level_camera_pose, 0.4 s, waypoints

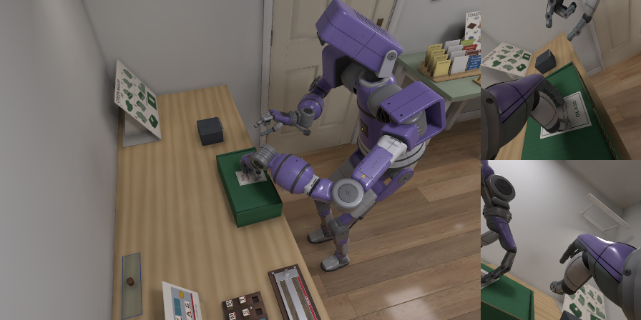R 65 825 995, -85 47 -25, -45 -88 -13, 28, tips 15 17 124, 15 76 125, 7 43 74, -10 40 66. L 31 919 828, -1 100 0, 45 0 -89, 34, tips 15 -22 124, 21 -72 125, 4 -71 125, -12 -72 122. Base. Camera 1820, -2 71 70, 100 2 0
R516706499415547475455412487028t500500500i500500500m500500500r500500500 L508730457499600500545500411034t500500500i500500500m500500500r500500500 B500500500

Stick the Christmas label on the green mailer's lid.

R516706499415547475455412487029 L506731456500600500545500411035i501499500m500499501
